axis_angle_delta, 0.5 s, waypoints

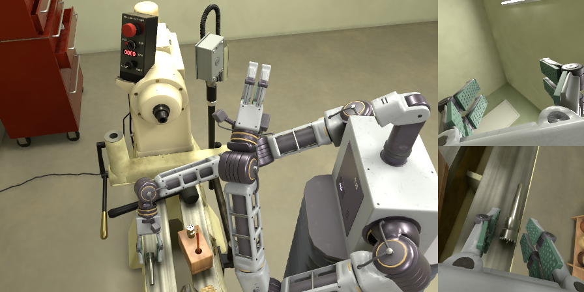R 714 61 31, -6 54 -84, 96 26 10, 47. L 400 -62 688, -15 -84 53, -5 54 84, 98. Camera 444 749 1232, 4 -72 -70, -100 -6 1

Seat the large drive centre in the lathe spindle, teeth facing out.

right position: 0.1 0.0 0.0; rotation: 0.02 0.17 -0.99 0.3; gripper: 0.7
left position: 0.0 0.0 0.0; rotation: -0.97 -0.23 0.09 0.1
